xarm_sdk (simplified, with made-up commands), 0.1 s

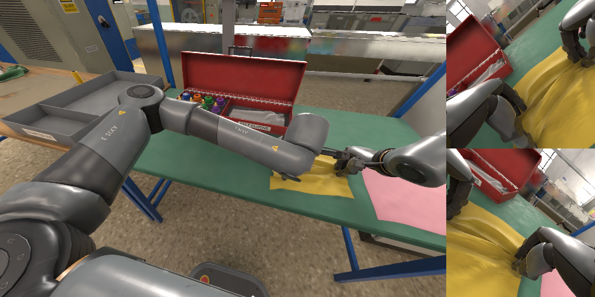R 501 -283 17, 5 1 -100, 100 -3 5, 1, tips 21 38 123, 24 56 125, 6 56 125, -13 40 67. L 487 -107 18, -8 -1 -100, -100 2 7, 49, tips 14 9 123, 24 -58 126, 6 -55 124, -13 -41 62. Base. Head 14 46. Camera 127 20 418, 68 17 -72, 25 -97 0
right.set_servo_cartesian([500.8, -283.4, 17.1, 177.0, -0.8, 88.6])
right.set_gripper_position(10)
right.move_thumb(21.2, 38.4, 123.4)
right.move_index(24.3, 56.4, 125.3)
right.move_middle(5.6, 55.5, 124.7)
right.move_ring(-13.1, 40.4, 66.6)
left.set_servo_cartesian([487.2, -106.9, 18.2, 175.7, -0.5, -90.9])
left.set_gripper_position(435)
left.move_thumb(14.2, 9.2, 122.8)
left.move_index(24.5, -58.0, 125.5)
left.move_middle(5.6, -54.8, 124.5)
left.move_ring(-13.2, -40.6, 62.3)
base.move(0.0, 0.0, 0.0)
head.move(14.3, 45.7)

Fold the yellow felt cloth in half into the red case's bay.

right.set_servo_cartesian([502.4, -283.7, 14.9, 177.0, -0.8, 88.5])
right.set_gripper_position(0)
right.move_thumb(22.8, 45.0, 121.0)
right.move_index(24.3, 55.5, 124.8)
right.move_middle(5.6, 55.7, 125.2)
right.move_ring(-13.2, 40.4, 66.7)
left.set_servo_cartesian([476.5, -109.6, 15.1, 175.2, -0.3, -91.1])
left.set_gripper_position(427)
left.move_thumb(14.1, 9.9, 122.4)
left.move_index(24.2, -54.8, 124.6)
left.move_ring(-13.2, -40.9, 61.7)
